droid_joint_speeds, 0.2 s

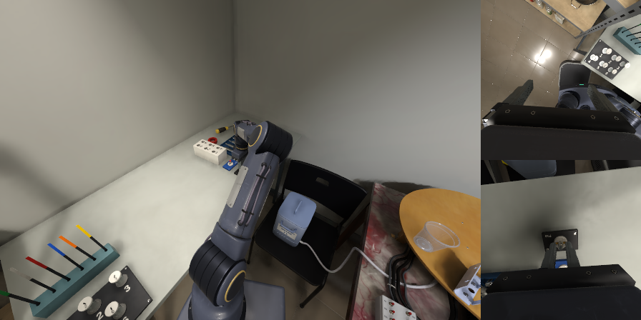R joints -59 -31 -125 75 -33 67 140, 84 -707 893, 0 0 -100, 46 89 0, 18. L joints -17 7 4 64 -21 115 13, 374 240 1246, 0 0 -100, 0 -100 0, 110. Torso joints 466. Base. Head -80 41. Camera -15 -84 1488, 13 -74 -66, -99 -17 0

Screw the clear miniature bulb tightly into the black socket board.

[0.05, -0.05, 0.13, -0.01, -0.10, 0.05, -0.52, 0.83, 0.00, 0.00, 0.00, 0.00, 0.00, 0.00, 0.00, 0.00, 0.000, 0.000, 0.000, 0.00, 0.00, 0.00]
